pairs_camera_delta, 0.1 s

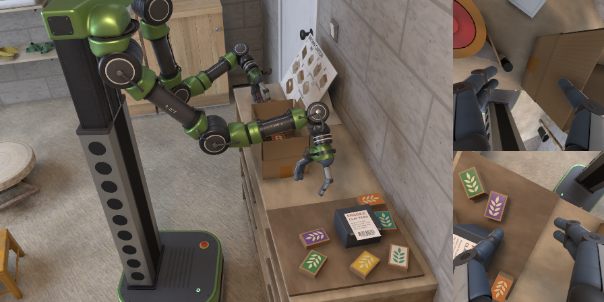R 281 110 1515, -26 88 40, -62 -46 63, 82, tips 0 -50 145, 12 49 146, -12 49 146. L 165 -213 1956, 36 91 22, 29 11 -95, 99, tips 0 59 145, 12 -58 146, -12 -58 147. Base. Camera 1193, -8 -79 -61

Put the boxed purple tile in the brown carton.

R: position x=+3 y=+70 z=-36 rotation rx=+1.6 ry=+12.2 rz=+4.6 grip=+1 thumb thumb_x=+0 thumb_y=+0 thumb_z=+0 index index_x=+0 index_y=+0 index_z=+0 middle middle_x=+0 middle_y=+0 middle_z=+0 | L: position x=+0 y=+0 z=+0 grip=+1 thumb thumb_x=+0 thumb_y=+0 thumb_z=+0 index index_x=+0 index_y=+0 index_z=+1 middle middle_x=+0 middle_y=+0 middle_z=+0 | base forward=+0 left=+0 turn_left=+0.0
